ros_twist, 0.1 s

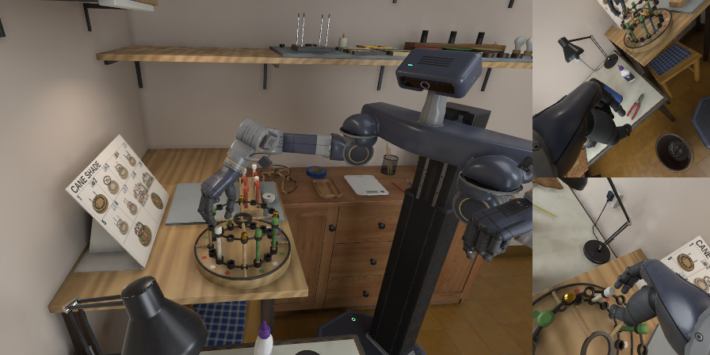R 619 -164 169, 1 3 -100, 100 7 1, 28, tips 15 26 124, 24 69 126, 6 68 125, -10 41 60, -22 40 54. L 248 300 231, 0 -1 -100, -82 57 0, 7, tips 15 -31 125, 15 -62 125, 6 -44 74, -10 -41 66, -21 -39 59. Base. Camera 892 497 639, -48 -76 -44, -85 52 3

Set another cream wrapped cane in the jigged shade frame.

right_twist: {linear: {x: -0.141, y: -0.176, z: 0.013}, angular: {x: -0.01, y: 0.00, z: 0.08}}
right_gripper: {position: 0.029}
right_thumb: {thumb_x: 0.000, thumb_y: 0.000, thumb_z: 0.000}
right_index: {index_x: 0.000, index_y: 0.000, index_z: 0.000}
right_middle: {middle_x: 0.000, middle_y: 0.000, middle_z: 0.000}
right_ring: {ring_x: 0.000, ring_y: 0.000, ring_z: 0.000}
right_little: {little_x: 0.000, little_y: 0.000, little_z: 0.000}
left_twist: {linear: {x: 0.000, y: 0.000, z: 0.000}, angular: {x: 0.00, y: 0.00, z: 0.00}}
left_gripper: {position: 0.007}
left_thumb: {thumb_x: 0.000, thumb_y: 0.000, thumb_z: 0.000}
left_index: {index_x: 0.000, index_y: 0.000, index_z: 0.000}
left_middle: {middle_x: 0.000, middle_y: 0.000, middle_z: 0.000}
left_ring: {ring_x: 0.000, ring_y: 0.000, ring_z: 0.000}
left_little: {little_x: 0.000, little_y: 0.000, little_z: 0.000}
cmd_vel: {linear: {x: 0.000, y: 0.000}, angular: {z: 0.00}}
